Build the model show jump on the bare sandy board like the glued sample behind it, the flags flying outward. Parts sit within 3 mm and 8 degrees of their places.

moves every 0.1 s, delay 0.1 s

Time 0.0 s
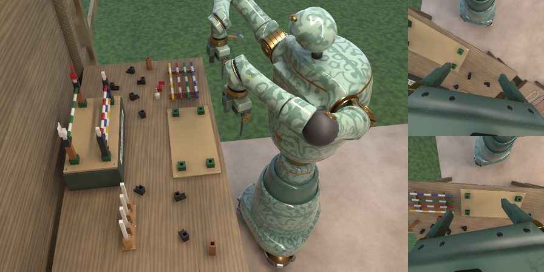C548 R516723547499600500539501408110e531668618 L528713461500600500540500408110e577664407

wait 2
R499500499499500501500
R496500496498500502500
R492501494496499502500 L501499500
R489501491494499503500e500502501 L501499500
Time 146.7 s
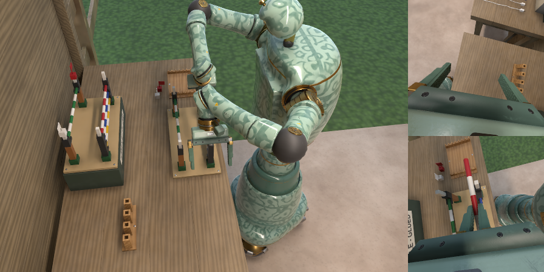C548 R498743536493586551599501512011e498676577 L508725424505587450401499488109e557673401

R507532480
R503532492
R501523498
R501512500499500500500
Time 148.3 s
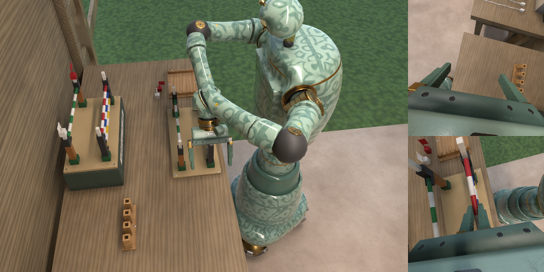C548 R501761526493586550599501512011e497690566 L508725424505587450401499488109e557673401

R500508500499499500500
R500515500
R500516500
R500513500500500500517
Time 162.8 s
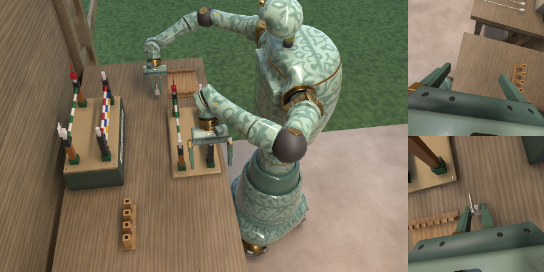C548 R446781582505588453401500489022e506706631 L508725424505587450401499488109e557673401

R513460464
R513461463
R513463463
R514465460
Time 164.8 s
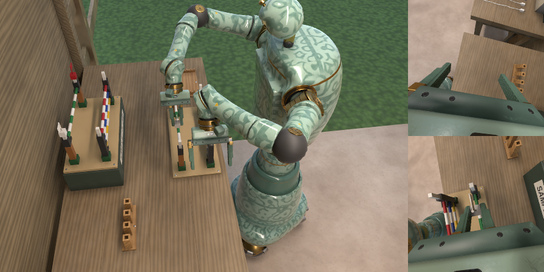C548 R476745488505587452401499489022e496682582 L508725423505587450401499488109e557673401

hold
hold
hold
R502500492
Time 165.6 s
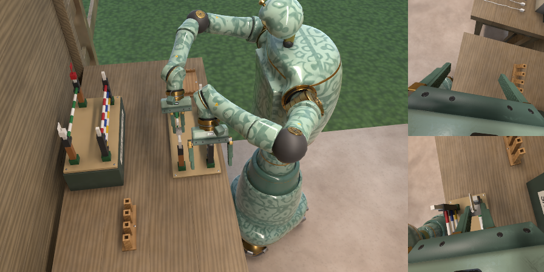C548 R477746477506587452401500488022e497684571 L508725423505587450401499488109e557673401

R503504485
R502505494
R501504499
R500504500
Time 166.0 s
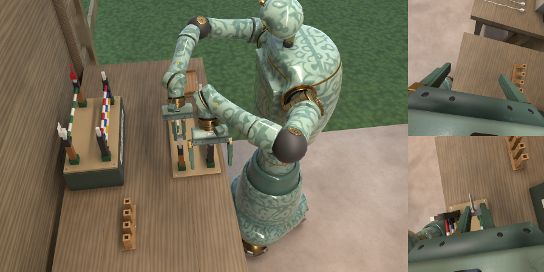C548 R478748473505587451401499488022e497686567 L508725424505587450401499488109e557673401

R500504500
hold
hold
hold
R500503500
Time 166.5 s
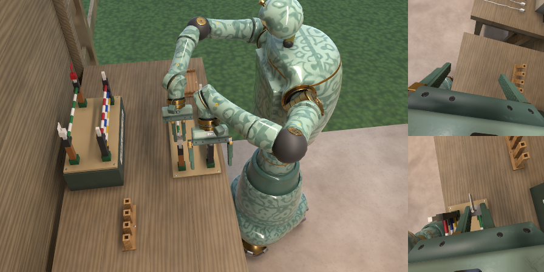C548 R478749473505587451401499488022e497687567 L508725424505587450401499488109e557673401

R500507500499501500500
R500508500
R500507501500500500516
hold
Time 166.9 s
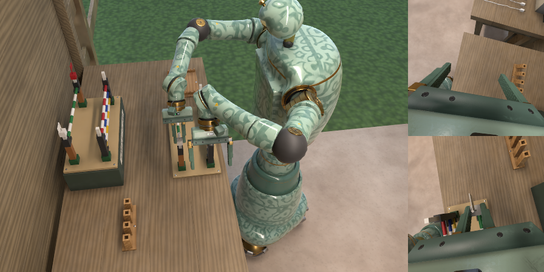C548 R477753473505587451401499488029e497689567 L508725424505587450401499488109e557673401

R501500500
hold
R501498501
R500491505
R499481510
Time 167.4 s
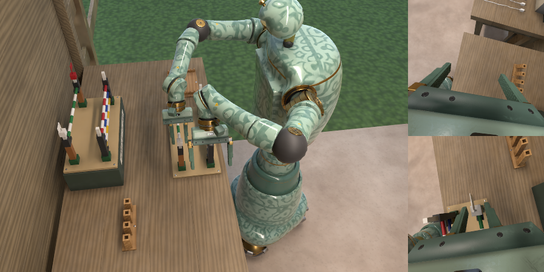C548 R478753473505587451401499488038e497689567 L508725424505587450401499488109e557673401

R498469517
R499462524500500500540
R504467535500500500540
R511479544500500500540e504477545
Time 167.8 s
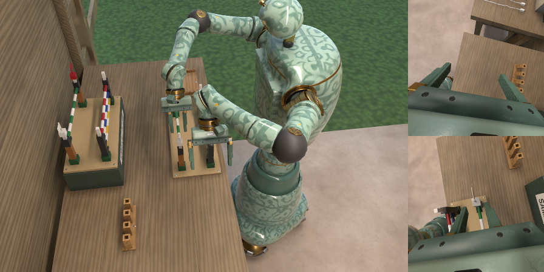C548 R477741480505587451401499489048e497681575 L508725423505587450401499488109e557673401

R515488550500500500533e506481550
R517493551
R517495551
R516495551
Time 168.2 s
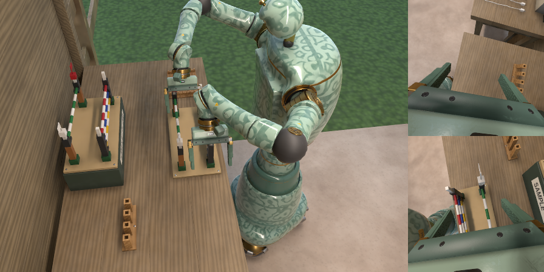C548 R484734503504587450401498489110e501673602 L508725424505587450401499488109e557673401

R516495550
R517495550
R518495551
R517495551
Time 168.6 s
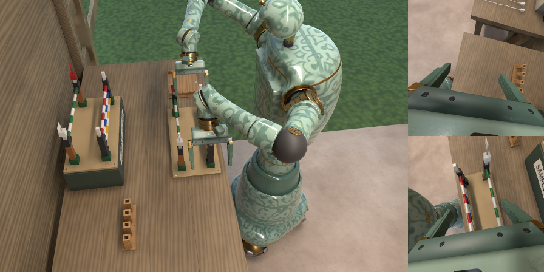C548 R491731524504586450401498489110e509673624 L508725424505587450401499488109e557673401

R517495551e531505546
R517495550
R517495550
R517495550
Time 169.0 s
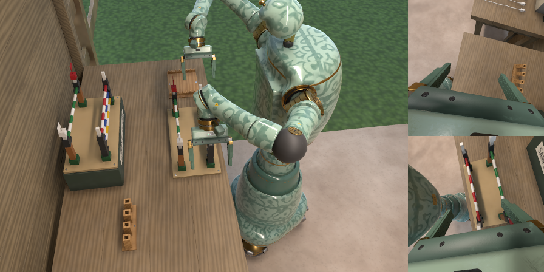C548 R498729546504586450401499489110e524677643 L508725424505587450401499488109e557673401

R517495551
R516495550
R515495547
R514496543
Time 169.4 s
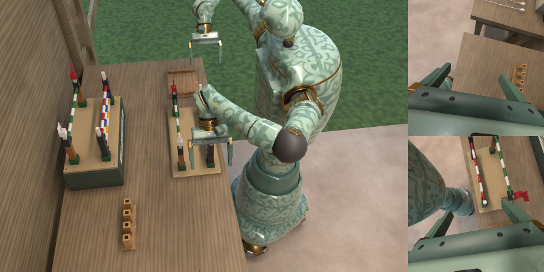C548 R505727565504586450401499489110e538686655 L508725424505587450401499488109e557673401

R511497533
R508498522
R504499511
hold
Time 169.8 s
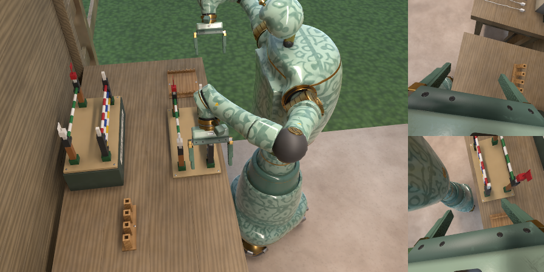C548 R510725580505586450401499489110e550697662 L508725424505587450401499488109e557673401

hold
hold
hold
hold
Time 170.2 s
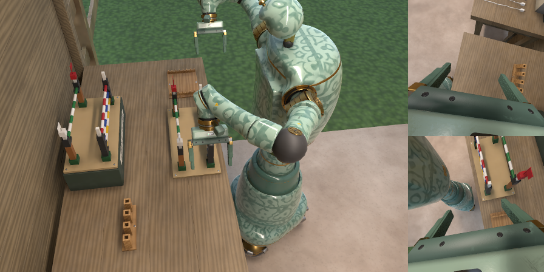C548 R510725581505587450401500489110e551697662 L508725424505587450401499488109e557673401

hold
hold
hold
hold
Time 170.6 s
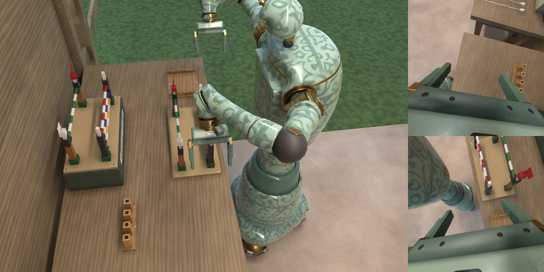C548 R510725581505587451401500489110e551697662 L508725424505587450401499488109e557673401

hold
hold
hold
hold
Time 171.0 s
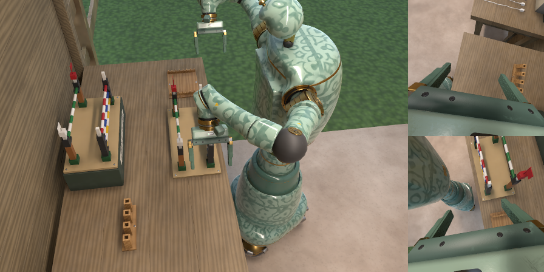C548 R510725581505587451401500489110e551697662 L508725424505587450401499488109e557673401

done
